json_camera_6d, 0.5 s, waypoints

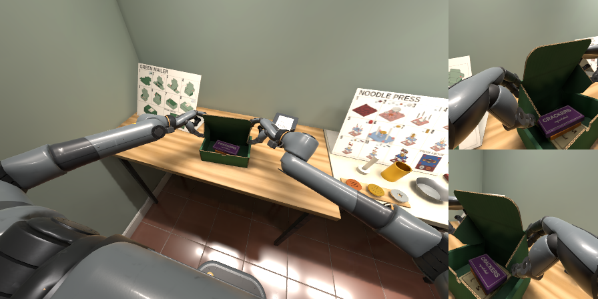R 108 -64 625, -57 25 78, -4 -96 28, 48, tips 17 14 124, 26 79 125, 6 79 125, -13 40 67. L -83 -91 652, 65 44 62, -40 89 -22, 48, tips 17 -15 124, 27 -80 124, 6 -79 125, -13 -40 66. Head 18 47. Camera 1353, 0 -68 -73
{"right": {"position": [0.108, -0.064, 0.625], "rotation": [-0.819, -0.134, -0.558, -0.036, -0.958, 0.283], "gripper": 0.048, "thumb": [0.017, 0.014, 0.124], "index": [0.026, 0.079, 0.125], "middle": [0.006, 0.079, 0.125], "ring": [-0.013, 0.040, 0.067]}, "left": {"position": [-0.083, -0.091, 0.652], "rotation": [0.644, 0.106, -0.758, -0.402, 0.890, -0.217], "gripper": 0.048, "thumb": [0.017, -0.015, 0.124], "index": [0.027, -0.080, 0.124], "middle": [0.006, -0.079, 0.125], "ring": [-0.013, -0.040, 0.066]}, "head": [0.312, 0.820]}

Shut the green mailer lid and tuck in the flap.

{"right": {"position": [0.106, -0.041, 0.637], "rotation": [-0.825, -0.093, -0.557, -0.043, -0.973, 0.227], "gripper": 0.048, "thumb": [0.018, 0.014, 0.124], "index": [0.027, 0.079, 0.125], "middle": [0.006, 0.079, 0.125], "ring": [-0.013, 0.040, 0.067]}, "left": {"position": [-0.084, -0.069, 0.664], "rotation": [0.637, 0.147, -0.757, -0.394, 0.906, -0.156], "gripper": 0.048, "thumb": [0.017, -0.014, 0.124], "index": [0.027, -0.078, 0.125], "middle": [0.006, -0.080, 0.125], "ring": [-0.013, -0.040, 0.066]}, "head": [0.299, 0.821]}
